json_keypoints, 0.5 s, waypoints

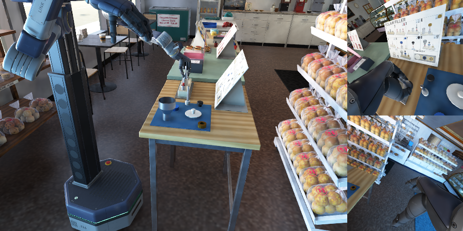R 492 -360 1322, 17 21 -96, 98 8 19, 96, tips 15 -12 123, 21 106 124, 4 106 125, -13 107 122, -28 104 102. L 479 285 1001, 19 -12 -97, -54 -84 0, 9, tips 15 -28 124, 16 -59 126, 7 -45 63, -10 -43 56, -22 -41 51. Base. Camera 849 -998 1460, -28 83 -48, 94 34 2
{"right": {"points": [471.8, -385.2, 1437.6, 435.2, -364.0, 1311.2, 548.8, -355.3, 1333.0], "thumb": [14.9, -12.1, 123.1], "index": [21.1, 105.7, 124.2], "middle": [4.0, 106.3, 125.3], "ring": [-12.5, 106.7, 121.6], "little": [-28.1, 104.4, 102.2]}, "left": {"points": [455.6, 300.1, 1117.7, 470.8, 273.1, 1000.9, 486.5, 297.5, 1000.9], "thumb": [15.0, -28.3, 124.4], "index": [16.0, -59.4, 125.8], "middle": [6.5, -45.1, 62.9], "ring": [-10.5, -42.5, 56.0], "little": [-21.9, -41.5, 51.0]}, "base": [0.0, 0.0, 0.000]}

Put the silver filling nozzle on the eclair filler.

{"right": {"points": [471.9, -384.7, 1438.0, 435.1, -363.6, 1311.7, 548.7, -354.9, 1333.3], "thumb": [14.9, -12.0, 123.1]}, "left": {"points": [417.9, 384.0, 1085.4, 434.8, 360.2, 968.6, 446.2, 376.7, 968.6], "thumb": [15.9, -38.0, 121.8], "index": [17.7, -49.6, 122.7], "middle": [6.5, -44.6, 63.2], "ring": [-10.7, -42.8, 55.7], "little": [-21.4, -41.3, 51.1]}, "base": [0.2, 0.0, 0.000]}
